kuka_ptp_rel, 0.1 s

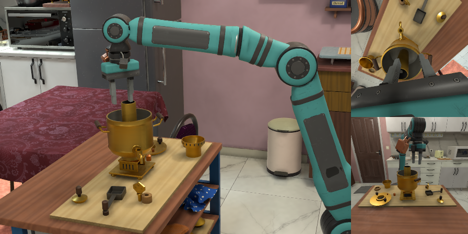R joints 5 13 69 0 97 57, 783 -62 297, 0 -1 -100, 89 47 0, 44. Camera 589 1464 722, 2 -95 -31, -100 -1 -3

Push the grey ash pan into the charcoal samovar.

PTP_REL {A1 -1.42, A2 0.01, A3 1.48, A4 -0.09, A5 -1.47, A6 8.15}
